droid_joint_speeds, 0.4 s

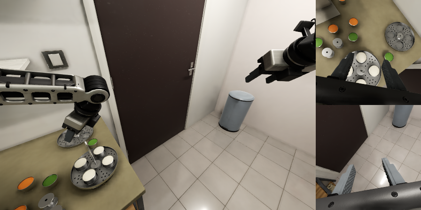R joints 74 78 -40 114 68 -91 -138, 469 -417 406, 69 -18 -70, -26 -97 0, 57. L joints 111 30 -115 100 83 -102 -38, 473 235 243, 14 58 -80, 97 -22 1, 60. Torso joints 467. Base. Camera 129 -13 543, 84 -12 -53, -14 -99 0

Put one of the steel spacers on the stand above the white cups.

[0.00, 0.00, 0.00, 0.00, 0.00, 0.00, 0.00, 0.48, -0.24, 0.38, -0.14, 0.56, -0.17, 0.15, 0.53, 0.45, 0.001, 0.000, 0.000, 0.000]
